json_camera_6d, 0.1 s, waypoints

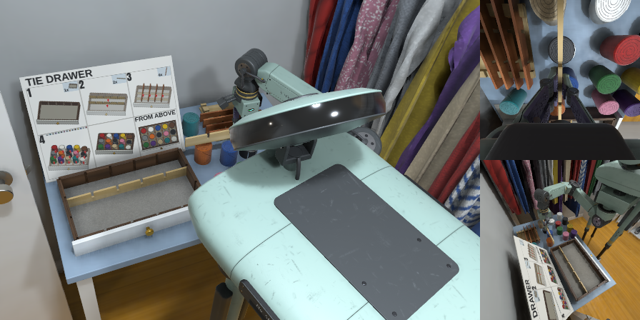R 1 -89 1412, -12 68 72, 38 71 -60, 5. Base. Camera 1056, 12 -69 -72
{"arm": {"position": [0.001, -0.089, 1.412], "rotation": [0.918, -0.203, 0.341, 0.379, 0.706, -0.599], "gripper": 0.005}, "base": [0.000, 0.000, 0.000]}

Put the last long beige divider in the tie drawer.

{"arm": {"position": [-0.069, -0.042, 1.355], "rotation": [0.920, -0.192, 0.340, 0.372, 0.700, -0.610], "gripper": 0.000}, "base": [0.000, 0.000, 0.000]}
